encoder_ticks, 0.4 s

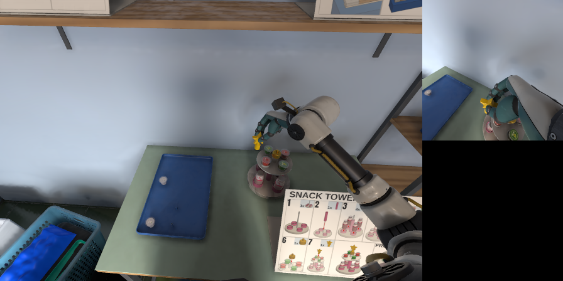R joints 9 54 115 53 -69 47, 502 -369 310, 12 41 -90, 95 -30 0, 7, tips 15 35 124, 23 56 125, 6 58 125, -10 42 56, -22 42 51. Torso joints 433. Base. Head -20 43. Camera 81 -34 781, 68 -25 -69, -35 -94 0
2147,2660,3354,2646,1263,2584,7,15,35,124,23,56,125,6,58,125,-10,42,56,-22,42,51,433,0,0,2048,1818,2539

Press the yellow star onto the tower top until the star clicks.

2045,2752,3287,2564,1392,2773,0,16,46,120,22,50,123,6,53,122,-10,42,56,-22,42,51,433,0,0,2048,1818,2538
